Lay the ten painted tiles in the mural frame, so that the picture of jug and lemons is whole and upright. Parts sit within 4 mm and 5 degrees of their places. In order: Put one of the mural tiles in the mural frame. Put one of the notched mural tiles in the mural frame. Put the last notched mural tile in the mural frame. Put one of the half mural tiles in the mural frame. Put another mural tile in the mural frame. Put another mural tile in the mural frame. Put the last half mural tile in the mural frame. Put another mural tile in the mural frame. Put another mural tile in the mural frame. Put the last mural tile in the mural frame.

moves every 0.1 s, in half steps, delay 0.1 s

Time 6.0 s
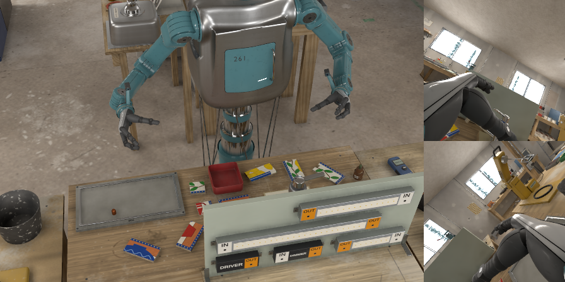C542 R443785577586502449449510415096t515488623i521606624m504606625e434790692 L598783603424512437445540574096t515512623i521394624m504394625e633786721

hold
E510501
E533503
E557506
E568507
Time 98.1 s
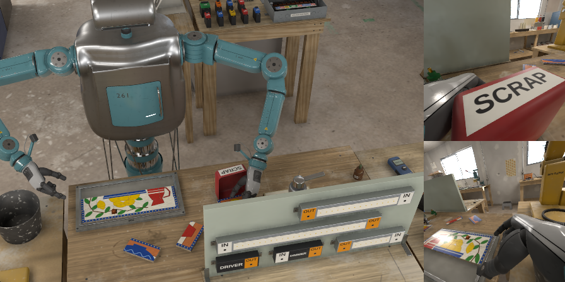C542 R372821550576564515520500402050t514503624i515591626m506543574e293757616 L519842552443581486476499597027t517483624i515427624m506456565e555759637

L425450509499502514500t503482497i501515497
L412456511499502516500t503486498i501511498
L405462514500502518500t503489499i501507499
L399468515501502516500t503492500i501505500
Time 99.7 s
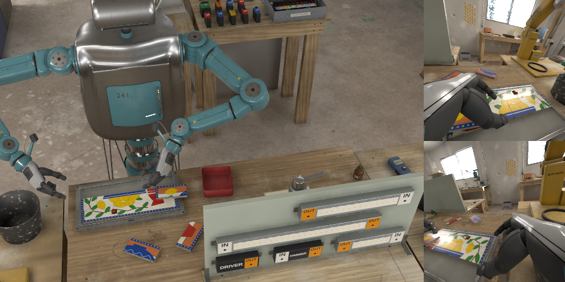C542 R372821550575564515520500402050t514503624i515591626m506543574e293757616 L440826563425566491479490597026t515481625i515425625m506457574e534769607

L393508513507502487500e393508434
L396514512505502485500
L398518510505504485500e394532467
L408522512507504487500e409552488
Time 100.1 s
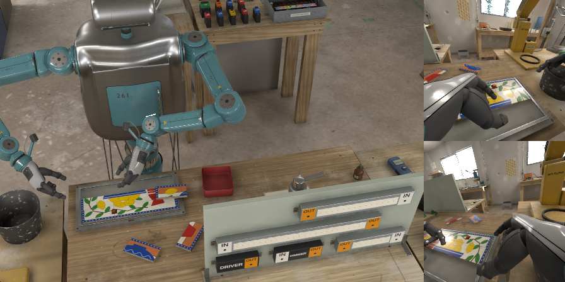C542 R372821550576564515520500402050t514503624i515591626m506543574e293757616 L415828566432573495480487597026t515481625i515425625m506457575e512771593

L424522511506502489500e421546497
L444524507504502491500
L460524504501502494500
L479516502
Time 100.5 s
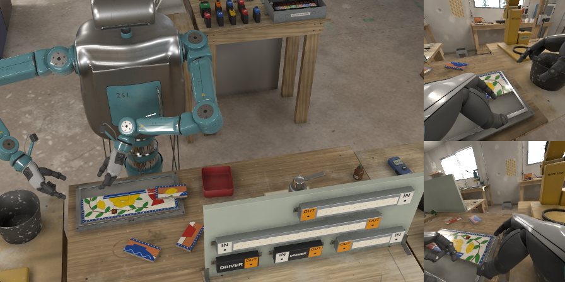C542 R372821550576564515520500402050t514503624i515591626m506543574e293757616 L398833569439579500481485597026t515481625i515425625m506457575e494779591

hold
L500500500500500500500
hold
hold
L517484497t500505500i500495500
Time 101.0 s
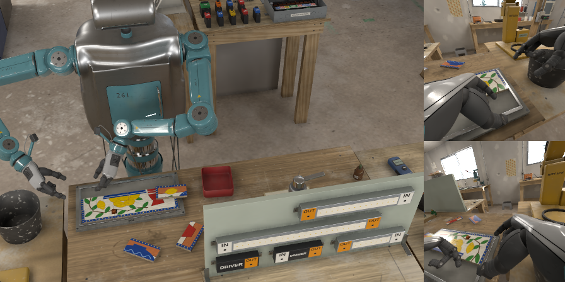C542 R372821550576564515520500402050t514503624i515591626m506543574e293757616 L395835569440580501481485597026t515481625i515425625m506457575e491781591

L538472495498500502500t500511500i500490500
L563474492495502503500t500515500i500485500e569476503
L584484490493502505500e589478514
L598492489493504507500e602484529
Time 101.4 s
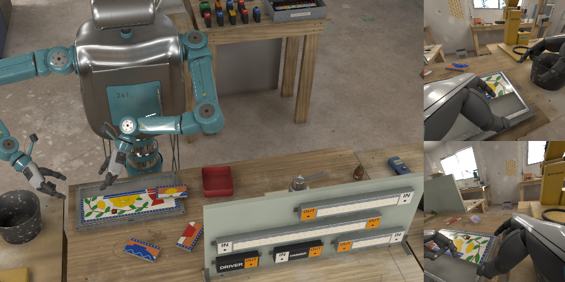C542 R372821550576564515520500402050t514503624i515591626m506543574e293757616 L403831568439579499482487597041t515491625i515415626m506457575e499778591

L602498490493504507500e608486540
L604500490493504507500e604486549
R500500500 L602500490493502505500e598486558
L602500488493502505500e593484565
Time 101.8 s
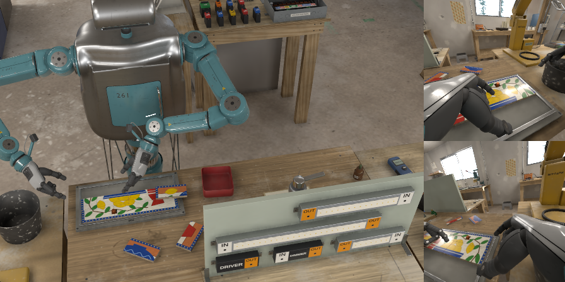C542 R372821550576564515520500402050t514503624i515591626m506543574e293757616 L424830566435576496484491598050t515497625i515409625m506457575e521774599

L602502488493504507500e586482570
L602504490493504507500e577482572
L598504489495502507500e565482572
L588504489495502507500e550486565
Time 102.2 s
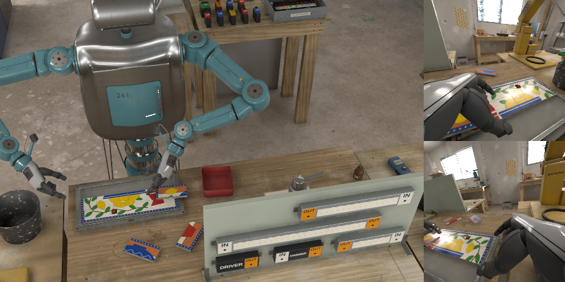C542 R372821550576564515520500402050t514503624i515591626m506543574e293757616 L445830563432573494487496599050t515497625i515409625m506457575e540771614

L575508492495502505500
L556516493495502503500
L540518496
L521514498
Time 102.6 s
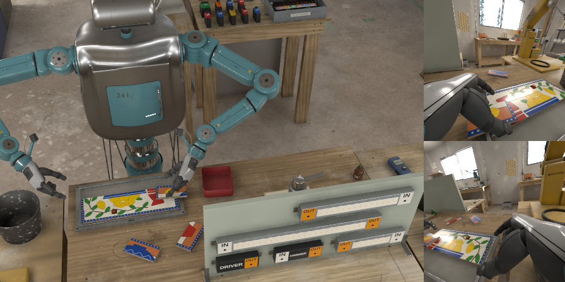C542 R372821550576564515520500402050t514503624i515591626m506543574e293757616 L461832561429570492489500599050t515497625i515409625m506457575e548769626

hold
hold
hold
L498518500t500497500i500505500
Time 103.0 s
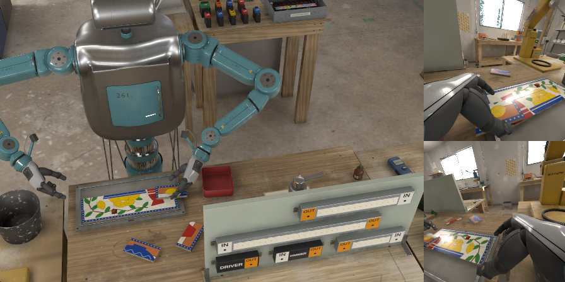C542 R372821550576564515520500402050t514503624i515591626m506543574e293757616 L464834561429570492489500599050t515497625i515409625m506457575e549770627

L498534500500500502500t500491500i500511500
L498530500t500490500i500511500
L500514500t500491500i500511500
Lt500497500i500505500
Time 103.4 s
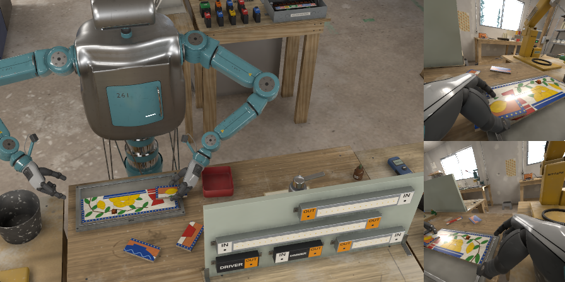C542 R372821550576564515520500402050t514503624i515591626m506543574e293757616 L464838561428569492489500599037t515489625i515419625m506457575e548774628

Lt500505500i500505500
Lt500496499i500507499m500500499
Lt500486498i501515498m500500497
Lt501478497i502520496
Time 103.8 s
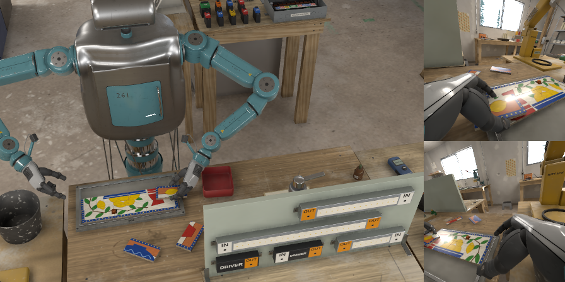C542 R372821550576564515520500402050t514503624i515591626m506543574e293757616 L464838561428569491489501599034t515488625i515422625m506457574e548775628

Lt501481497i502520496m500500497
Lt502478496i502523495m500500497
Lm500500497
L500498502m500500497
L498490502
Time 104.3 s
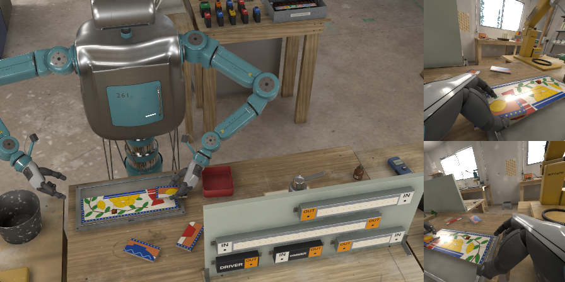C542 R372821550576564515520500402050t514503624i515591626m506543574e293757616 L464839561428569492489500599032t515487624i516423625m506457569e548775628

L484476501m500500497
L465466503502500500500
L440472506504498501500m500500497e480490457
L418484510506498499500
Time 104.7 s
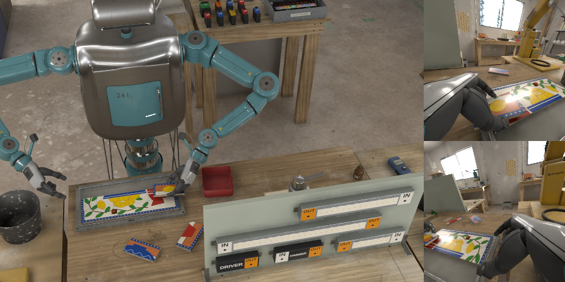C542 R372821550576564515520500402050t514503624i515591626m506543574e293757616 L460834561428569492489500599032t515487624i515423625m506457566e547773626

L404490511506498499500
L398494510506496501500m500499498
L398498512506496501500e431532439
L398500512506496501500e424528440
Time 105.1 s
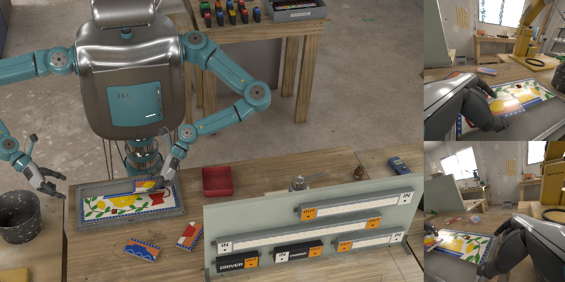C542 R372821550576564515520500402050t514503624i515591626m506543574e293757616 L441832564428570493486495599032t515487624i515423625m506456564e538776614

L398498510506496501500e417528445
L398500512508496502500e414530452
L400500513506496501500e410528460
L404502511506496501500e411526468
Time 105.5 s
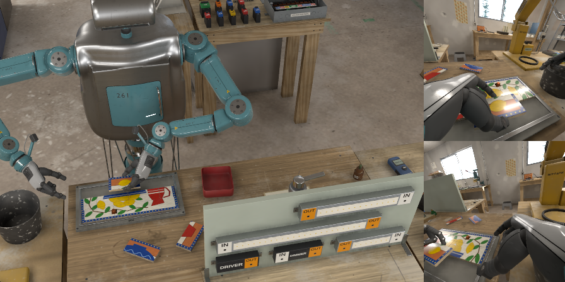C542 R372821550576564515520500402050t514503624i515591626m506543574e293757616 L419832566428569495484490598033t515486624i515423625m506456563e520782602

L415504509506496501500e417522475
L427506508e428520484
L446512506502498500500e446518493
L462516505502498502500e462516498
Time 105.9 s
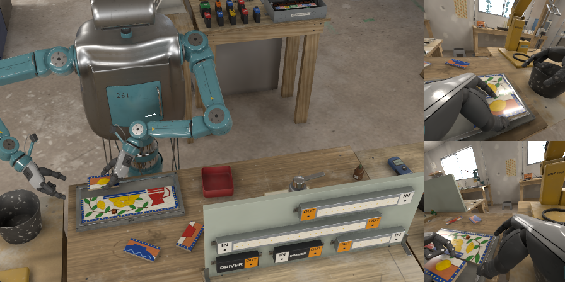C542 R372821550576564516520500402050t514503624i515591626m506543574e293757616 L403833568428569496481486597032t515486624i515423625m506456563e503787596

L481512502e482510500
L494506501e494504501
Le500500502
hold
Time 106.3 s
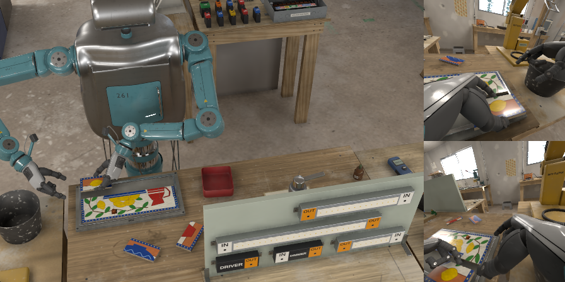C542 R372821550576564515520500402050t514503624i515591626m506543574e293757616 L396835569427568496480485597032t515486624i515423625m506456563e498790596

hold
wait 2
L502500500
hold
hold
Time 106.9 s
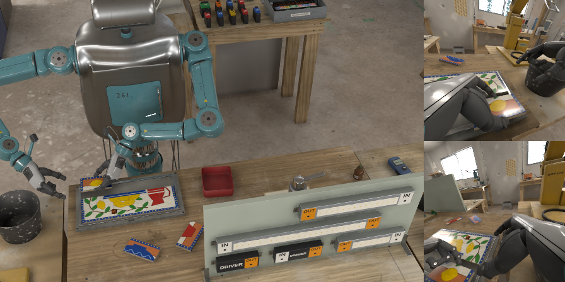C542 R372821550576564515520500402050t514503624i515591626m506543574e293757616 L396836569427568496480485597032t515486624i515423625m506456563e498790597

hold
L500502500
L498508502500498500500
L498518502
L500522502
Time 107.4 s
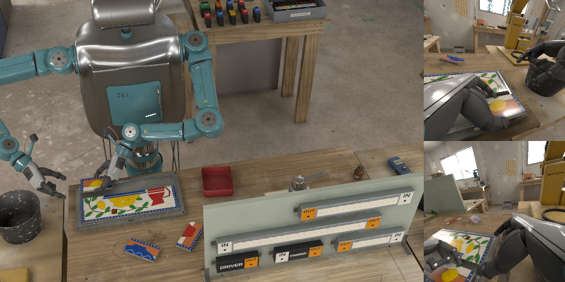C542 R372821550576564515520500402050t514503624i515591626m506543574e293757616 L396837569427568495480485597032t515486624i515423625m506456563e497790597

L498516502
L496508499
hold
hold
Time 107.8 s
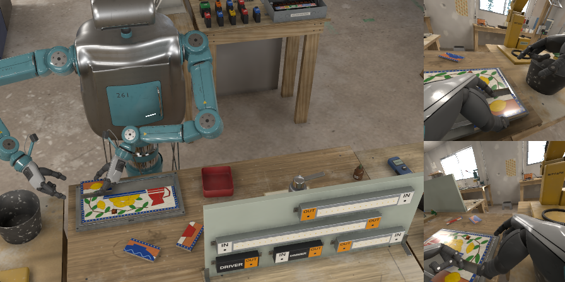C542 R372821550576564515520500402050t514503624i515591626m506543574e293757616 L395840569427568495479485597033t515487624i515423625m506456563e497792598

L500502500
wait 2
Lt501489499i501511498
L500502502498500498500t500499500i499500500
L499498504487500495500t500501500i500499500e496514507
L499494504476502495500t500501500i500498500e498528518
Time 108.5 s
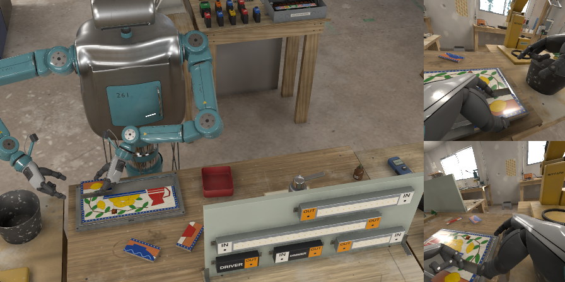C542 R372821550576564515520500402050t514503624i515591626m506543574e293757616 L395840569428569494479486597034t515488624i516423625m506456563e496793598

L500490502471502494500t500502500i500498500
L502490500471500494500t500502500i500498500
L502496490480500496500t500503500i500495500m500501504
L505502476t500501500m500502507
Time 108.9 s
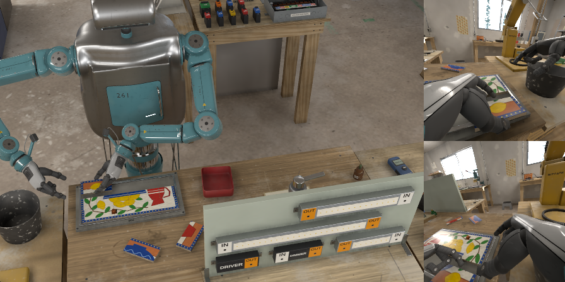C542 R372821550576564515520500402050t514503624i515591626m506543574e293757616 L396838569431570482480506598038t515490624i515420625m506456563e496797601

L506502469m500501509
L508500469
L504500478t500499500m500499504
L502502488
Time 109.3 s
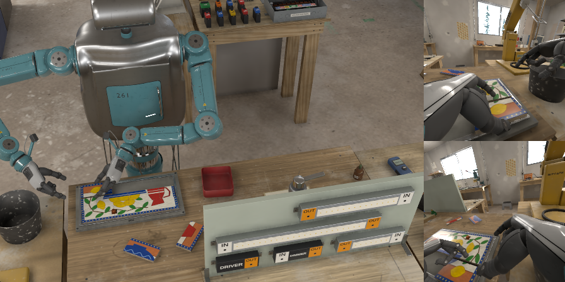C542 R372821550576564515520500402050t514503624i515591626m506543574e293757616 L397838564431569479480509598041t515492624i515416625m506457572e496796601

Lt500499500m500499502
L500500498m500500501
hold
Lt499498500
hold
L500500502t499504500i500494500e499494496
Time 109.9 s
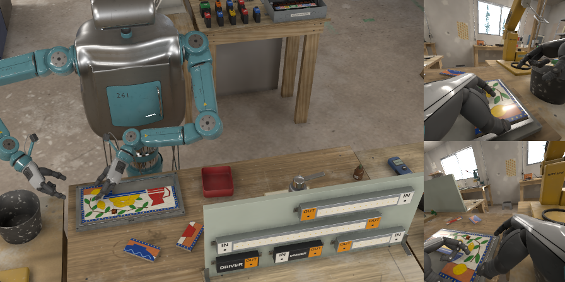C542 R372821550576564515520500402050t514503624i515591626m506543574e293757616 L397839562431569480480509598041t515492624i515416625m506457574e497796601

L499498506t499506500i500493500
R512504492500504498500 L498488508t499507500
R533510478502508490500 L499474506t500504500
R554516462504512482500 L505462503500502500500t501501500
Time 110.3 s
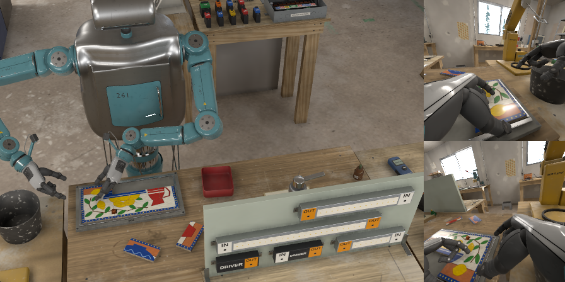C542 R373822549576563515519500402050t514503624i515591626m506543574e293757615 L397838563431569479480509598049t515497624i515410625m506457574e496795600

R571518449502518478500 L517458505502504500500t501499500e525472487
R585514443501520476500 L537456509502508500500
R589506442500522478500 L560456516504514503500
R591498441500522482500 L582466520503520505500e604456519
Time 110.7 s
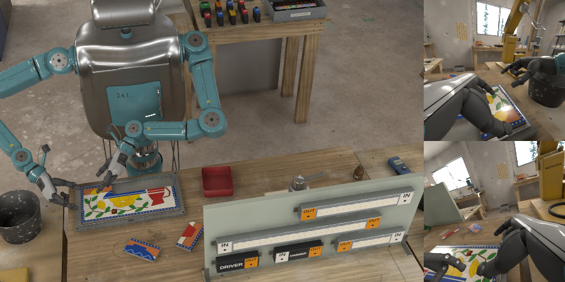C542 R387824539586551507508500400050t514503624i515591626m506543574e298771607 L401829564430569482483509598050t515498624i515409625m506457574e502790598

R594490439501522486500 L593482523503522505500e614452533
R594488437500522490500 L597498525505522503500e611456547
R594486439499522496500 L599506526505522503500e605458558
R593492441500522502500 L599510526505522503500e595456564
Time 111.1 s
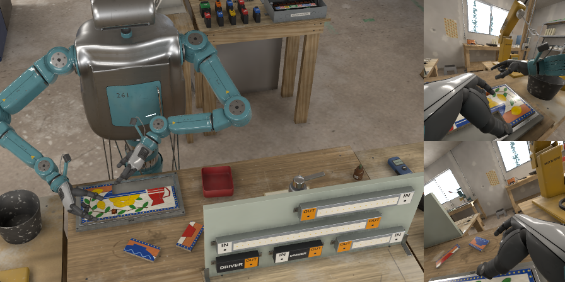C542 R407823526591541493492501400050t514503624i515591626m506543574e311784596 L419825570427568494497506600050t515498624i515409625m506457574e525781604

R593500441501522506500 L599510526505520503500e584452568
R589518442502522511500 L595506525505520503500e571448565
R582540447503520515500 L589502522505520503500e558444558
R573554453504520519500 L580496520505518503500
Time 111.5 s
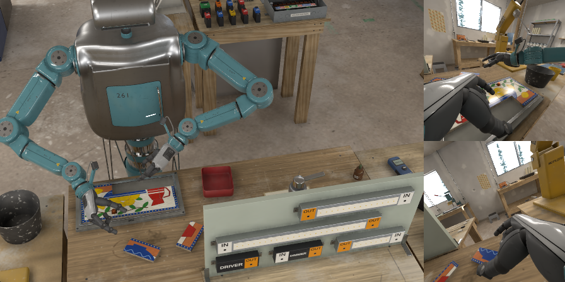C542 R426823513588544480477501403050t514503624i515591626m506543574e329791583 L440826576425566508512502599050t515498624i515409625m506457574e543771619

R560558463504518519500 L566492517504516503500
R544554472503514515500 L547492511502512500500
R531548480504512511500 L522496504
R517534487502508509500
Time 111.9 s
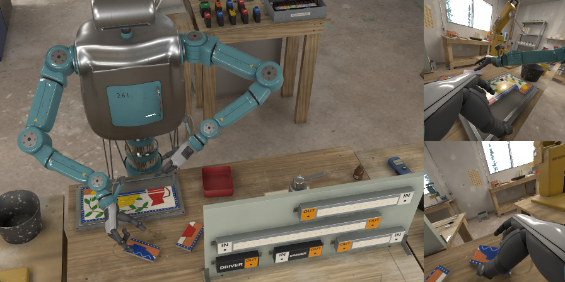C542 R439835504579555471466500406050t514503624i515591626m506543574e349796577 L454825580426565517523500597050t515498624i515409625m506457574e550761627

R507516495
hold
hold
hold
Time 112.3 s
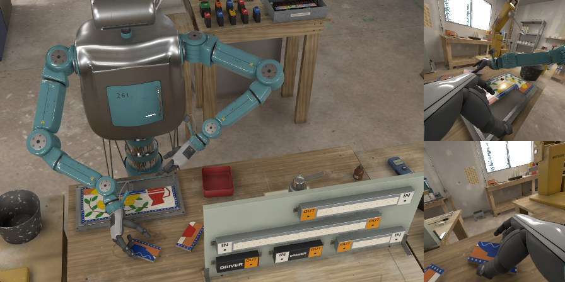C542 R441839502575558469462500407050t514503624i515591626m506543574e355797577 L455825580426565518524500597050t515498624i515409625m506457574e551760627

hold
R498518502500500498500t500505500i500495500
R498534502t500511500i500490500
R500530502t500512500i500489500
R502514500t500511500i500489500
